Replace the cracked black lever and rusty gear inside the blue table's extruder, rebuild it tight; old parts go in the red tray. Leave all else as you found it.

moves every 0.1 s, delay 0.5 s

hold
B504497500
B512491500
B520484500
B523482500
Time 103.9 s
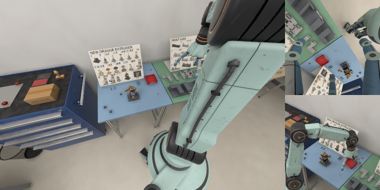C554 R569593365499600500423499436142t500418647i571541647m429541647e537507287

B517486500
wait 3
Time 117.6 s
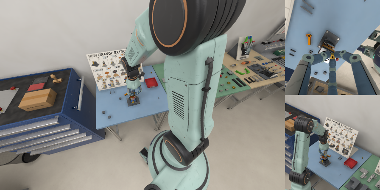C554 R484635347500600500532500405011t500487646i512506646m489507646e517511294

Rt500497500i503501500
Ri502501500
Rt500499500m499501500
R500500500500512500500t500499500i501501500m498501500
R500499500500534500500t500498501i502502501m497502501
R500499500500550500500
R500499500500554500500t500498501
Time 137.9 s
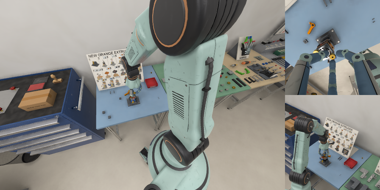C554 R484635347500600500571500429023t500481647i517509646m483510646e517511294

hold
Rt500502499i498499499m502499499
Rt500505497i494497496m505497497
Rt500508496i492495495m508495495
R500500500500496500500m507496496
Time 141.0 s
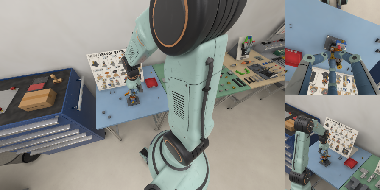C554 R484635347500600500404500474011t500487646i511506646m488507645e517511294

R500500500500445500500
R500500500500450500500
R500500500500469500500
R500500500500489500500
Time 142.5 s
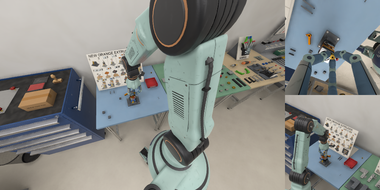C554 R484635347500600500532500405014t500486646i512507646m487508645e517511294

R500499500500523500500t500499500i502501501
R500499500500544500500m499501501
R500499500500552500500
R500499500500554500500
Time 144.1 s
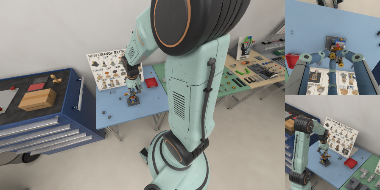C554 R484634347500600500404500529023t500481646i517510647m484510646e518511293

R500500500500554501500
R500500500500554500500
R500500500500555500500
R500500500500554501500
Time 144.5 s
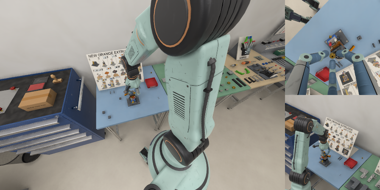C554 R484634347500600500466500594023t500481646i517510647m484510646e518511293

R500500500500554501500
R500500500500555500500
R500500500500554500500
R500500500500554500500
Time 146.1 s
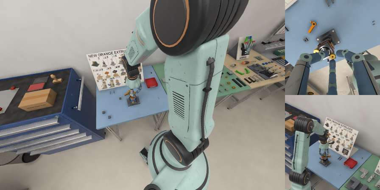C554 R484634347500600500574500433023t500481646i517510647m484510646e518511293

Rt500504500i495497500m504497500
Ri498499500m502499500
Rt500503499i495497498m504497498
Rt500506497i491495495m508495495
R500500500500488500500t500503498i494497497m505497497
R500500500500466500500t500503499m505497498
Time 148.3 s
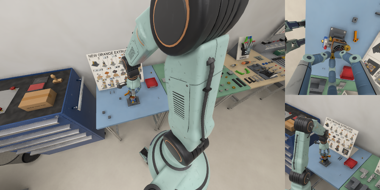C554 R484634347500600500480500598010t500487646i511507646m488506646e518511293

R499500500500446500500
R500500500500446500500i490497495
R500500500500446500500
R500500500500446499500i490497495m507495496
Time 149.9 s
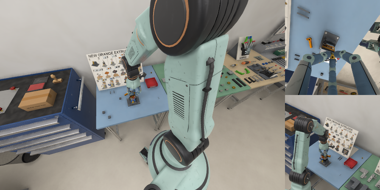C554 R484634347500600500529500404010t500487646i512506646m489506646e517511293

R500499500
Ri494497497
R500499500
R500499500
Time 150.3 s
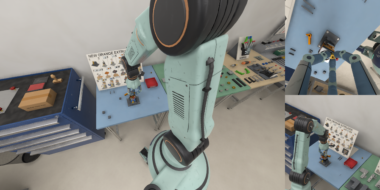C554 R484634347500600500533500406011t500486645i512507646m489506646e517511293

hold
R500499500
R500498500
R500498500
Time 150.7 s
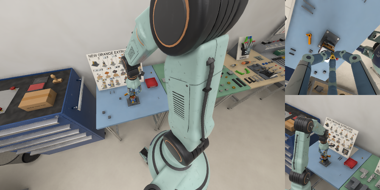C554 R484634347500600500533500406011t500486645i512507646m489507646e518511293

R500497500
R500496500
R500496500
R500497500
hold
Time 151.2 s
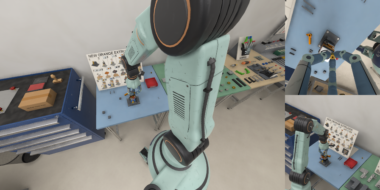C554 R484633347500600500533500405011t500486645i512507646m489507646e518511293

hold
hold
R499496500500502500500
R496492499500506500500
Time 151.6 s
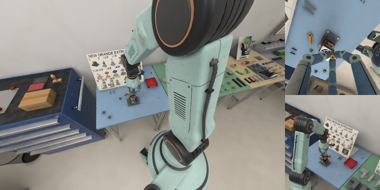C554 R484632347500600500533500405011t500486645i512507646m489507646e518510292

R488494497500514500500
R481499495500522500500
R476501493500529500500
R473501492500534501500
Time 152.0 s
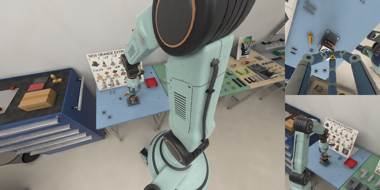C554 R484631347500600500532500405011t500486645i512507646m489507646e519510291

R474503493500535501500t500504499i492496496m507497497
R477508494499536501500t500505498i491495495m508496496
R479513495499537501500
R482518495500536500500
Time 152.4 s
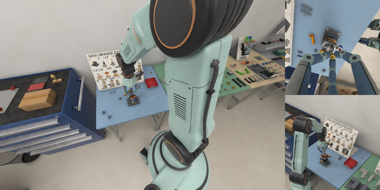C554 R475630344501600500494500400011t500486645i512507646m489507646e517511291

R485521496500535500500
R487524497500535501500
R489526497500535501500
R489527497500535501500
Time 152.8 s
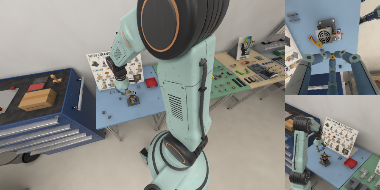C554 R466633342500600500449500414011t500487646i512506646m489506646e511513294

R489527497500535501500
R489526497500535500500
R489525497500533500500
R491526497500529501500
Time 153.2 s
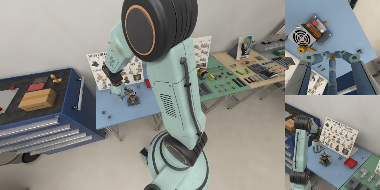C554 R459645340500600500409500458011t500487646i512506646m489506646e504518299

R494525498500519501500
R497522499500508500500
R499514500t500504498i493496496m507498497
Rt500503499i494497497m505498498
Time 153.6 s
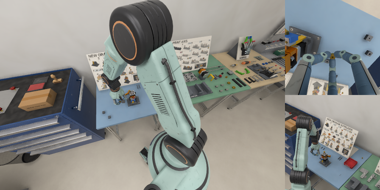C554 R455656339500600500400501508011t500487646i512506646m489506646e496524303

hold
hold
hold
R500500500
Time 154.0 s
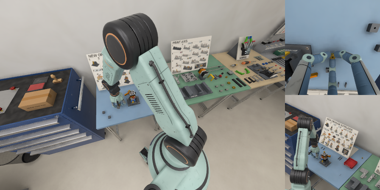C554 R453664338501600500402501520011t500487646i512506646m489506646e491529307

R500501500
R500502500
hold
R500501500
R500502500
hold
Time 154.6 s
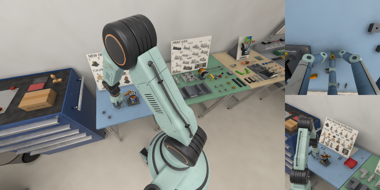C554 R453664338500600500402500519011t500486646i512506646m489507646e491529307

R500501500
R500502500
hold
R500500500
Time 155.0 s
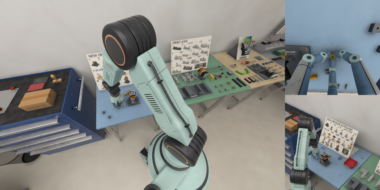C554 R453665338500600500402500519011t500486646i512506646m489507646e491530307

Rt500505498m506497497
hold
hold
Ri493497497
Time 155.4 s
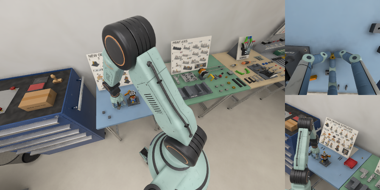C554 R453666338500600500402500519011t500487646i512506646m489507646e491530308

hold
Rt500503498i494497497m505498497
hold
R500500500
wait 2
Rt500502500i496498499m503499499
Rt500501500i499500500m501500500
Rt500498500i502501500m498501500
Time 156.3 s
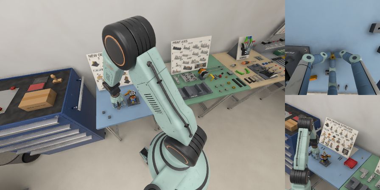C554 R454666338500600500402500519011t500486645i512507646m489507645e491530308

Rt500497500i503502500m498501500
hold
Rt500499500m499501500
R500498500
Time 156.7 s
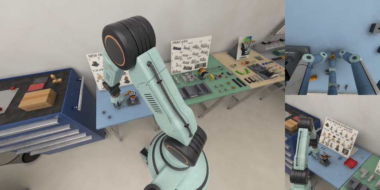C554 R454665338500600500402500519012t500486646i512507646m488507646e491530308

R500494500
R500489500t500499500i501501500m499501500
R500483500t500498500m498501500
R500483500t500498501i501501500m498501501
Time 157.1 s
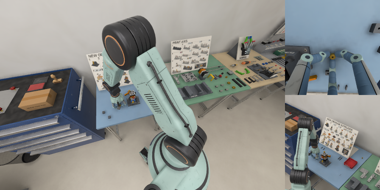C554 R454666338500600500402500519017t500483646i514508646m486508646e491530308

R500491500
hold
Ri501500500
R500500500
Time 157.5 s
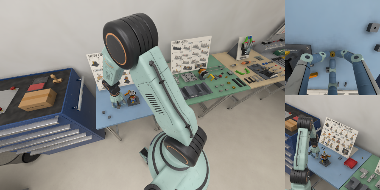C554 R453660338500600500402500519019t500482646i515509646m485509646e493527306

R501498500500504500500t500499500m499500500
R502494501500512500500
R502490502500521500500
R504485503500532501500
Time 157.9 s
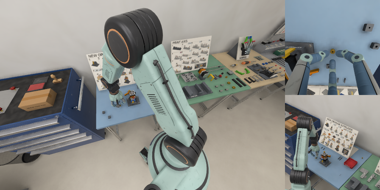C554 R454659338500600500402500519021t500481647i516509646m484509647e494526305

R505483503500539500500
R506482503500541500500
R505481503500541500500
R505481504500541500500
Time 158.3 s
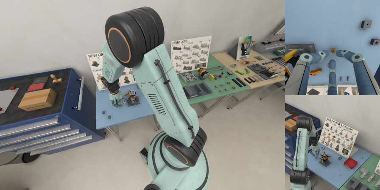C554 R454655339500600500409500542023t500481647i517509646m483509647e495524304

R506481504500541500500
R505481503500541500500
R505481503500541500500
R505482503500541500500
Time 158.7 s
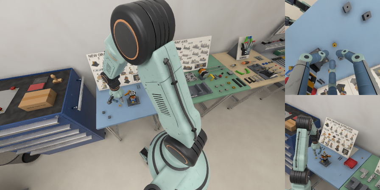C554 R457647340500600500451500587023t500481647i517509646m483509647e500520301

R505481504500541500500
R506481504500541500500
R506482504500542500500
R507484504500542500500
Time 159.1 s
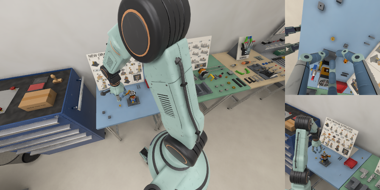C554 R459640342500600500504500600023t500481647i517509646m483509647e505517298

R509488506500541500500
R513494508500542500500
R516498510500542500500
R517499511500541500500
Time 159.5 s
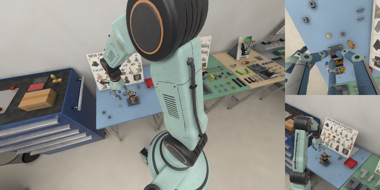C554 R461631343500600500563500578023t500481647i517509646m483509647e509514295

R516500511500540500500
R516500510500539500500
R514501509500534500500
R509503506500523500500
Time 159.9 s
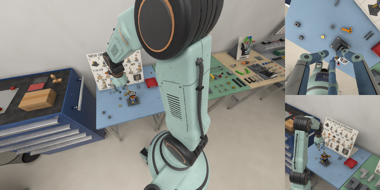C554 R466628347500600500597500526023t500481647i517509646m483509647e512513294

R505505503500512500500
hold
R500501500
R500500500501500500500
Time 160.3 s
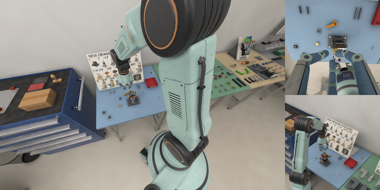C554 R474628352500600500594500465023t500481647i517509646m483509647e514512295

hold
hold
R499505500
R499511500
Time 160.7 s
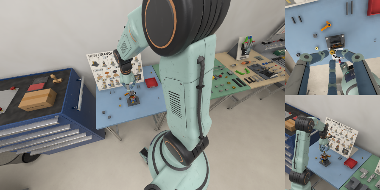C554 R474629352500600500591500459023t500481647i517509646m483509647e514513296

R499513500
R500512500
R500507500
hold
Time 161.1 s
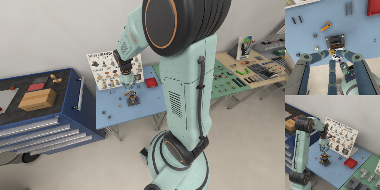C554 R474631352500600500591500459023t500481647i517509646m483509647e514513296

hold
Rt500505500i496498500m505498500
hold
Rt500505500i496498500m505497500
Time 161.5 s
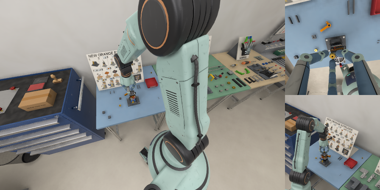C554 R474635352500600500591500459023t500481647i517509646m483509647e513514298

Rt500502499i498499499m502498499
Rt500505498i494497497m506496497
hold
R500500500500496500500t500504498i496498498m505497497
R500500500500478500500i496498498m505497497
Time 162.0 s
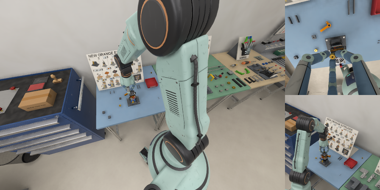C554 R474635352500600500591500459015t500485647i513508647m487508647e512514298

R500500500500459499500t500504498i495497498m507497497
R501500500500450499500i495496497
R500500500500449500500t500505498i494495497m509498496
R500500500500449500500t500506497i494494496m509497495
R500500500500447500500i493494496m510497495
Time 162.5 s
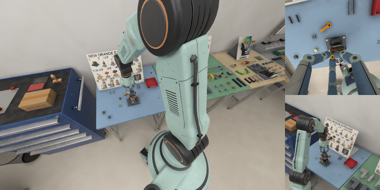C554 R474635352500600500594500466012t500486646i512507646m488507646e512514298

R500500500500448500500
R500500500500448499500
R500500500500449499500
R500500500500448500500
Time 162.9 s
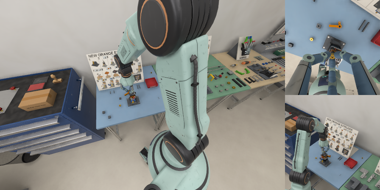C554 R474635352500600500588500547011t500487646i511507646m488506646e512514298

R500500500500448500500
R500500500500448499500
R500500500500448499500
R500500500500448500500
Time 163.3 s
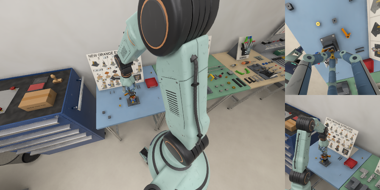C554 R474635352500600500528500596010t500487646i511507646m489506646e512514298

R500500500500448500500
R500500500500448499500
R500500500500447499500i493493496m509497496
R500500500500448500500
